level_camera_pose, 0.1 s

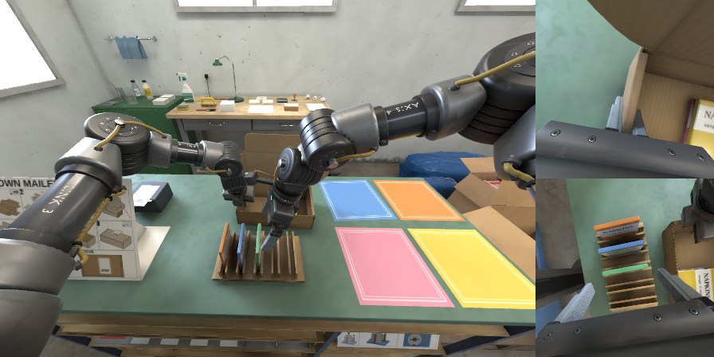R -5 401 302, -34 94 -1, -1 0 100, 110. L -102 537 520, 3 93 36, 100 1 -9, 9. Base. Head 6 38. Camera 561, 0 62 79, 100 0 0
R499600325466594499499500600110 L475634380503593536600501491009 B500500500 E500500

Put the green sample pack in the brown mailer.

R495609325466594500500500600110 L474635380502592538600502491000
